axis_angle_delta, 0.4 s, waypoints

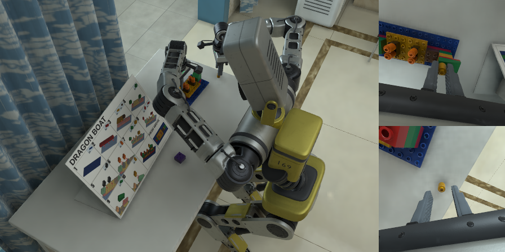R 373 -363 47, 0 0 -100, 59 -80 0, 37. L 443 -126 108, 1 0 -100, 6 100 0, 15. Base. Camera -128 811 1274, 30 -54 -79, -88 -48 0

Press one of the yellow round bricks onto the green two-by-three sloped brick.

right position: -0.1 0.0 -1.8
left position: -0.1 0.0 -0.2; rotation: 0.82 -0.31 -0.47 0.2; gripper: 0.0
base: 0.0 0.0 0.0
